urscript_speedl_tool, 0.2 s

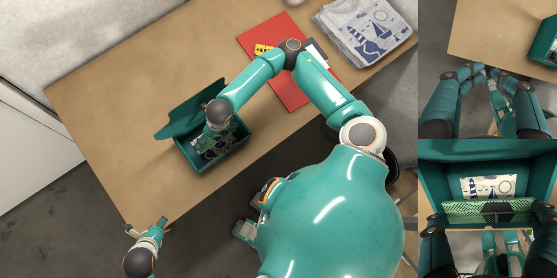R 23 1006 271, -3 100 -2, 81 3 58, 126, tips 0 -80 142, 12 83 140, -12 83 141. L -158 962 -31, 0 95 30, 60 -24 76, 10, tips 0 14 145, 12 -13 147, -12 -12 147. Base. Camera 1112, 0 97 25, 100 0 0

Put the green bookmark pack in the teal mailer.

speedl(in_tool([0.001, 0.010, 0.115, 0.00, 0.00, 0.00]), a=5) # right
rq_move(0) # right
set_thumb([0.000, 0.006, 0.007]) # right
set_index([0.000, 0.000, 0.000]) # right
set_middle([0.000, 0.005, -0.002]) # right
speedl(in_tool([0.000, 0.000, 0.000, 0.00, 0.00, 0.00]), a=5) # left
rq_move(235) # left
set_thumb([0.000, 0.000, 0.000]) # left
set_index([0.000, 0.000, 0.000]) # left
set_middle([0.000, 0.000, 0.000]) # left
set_base([0.000, 0.000, 0.00])
